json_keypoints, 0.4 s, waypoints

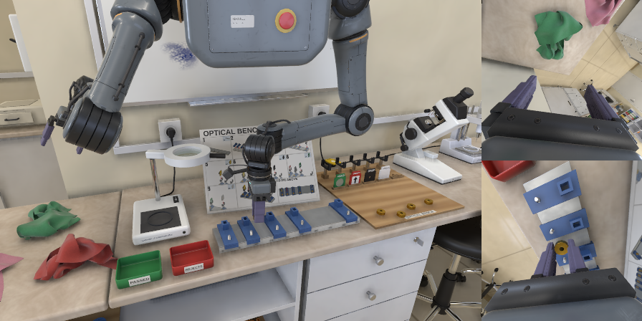R -54 -5 83, -3 2 -100, 100 -2 -3, 26. L 191 592 257, 0 57 -82, -48 72 50, 94. Base. Camera -766 142 562, 91 -13 -39, -14 -99 -2
{"right": {"points": [-50.7, -7.5, 203.3, -77.3, -4.4, 84.1, -31.6, -5.4, 82.6]}, "left": {"points": [191.0, 523.7, 355.7, 163.9, 633.2, 285.5, 218.2, 550.8, 228.5]}, "base": [0.0, 0.0, 0.000]}

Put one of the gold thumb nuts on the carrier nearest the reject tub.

{"right": {"points": [-77.9, 67.6, 198.2, -86.6, 62.2, 78.2, -70.3, 73.8, 78.2]}, "left": {"points": [190.2, 524.0, 356.2, 162.9, 633.3, 286.0, 217.6, 551.1, 229.1]}, "base": [0.2, -0.1, 0.001]}
